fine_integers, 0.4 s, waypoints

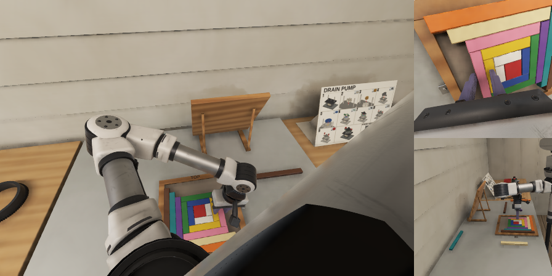R 395 -211 33, 10 21 -97, 40 89 23, 30. Base. Camera 236 -44 657, 57 -38 -73, -56 -83 0
39485,-21094,3300,6502,29998,3544,2972,0,0,0

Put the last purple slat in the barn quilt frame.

39315,-21692,4615,6576,30013,3567,2972,-14,-7,0
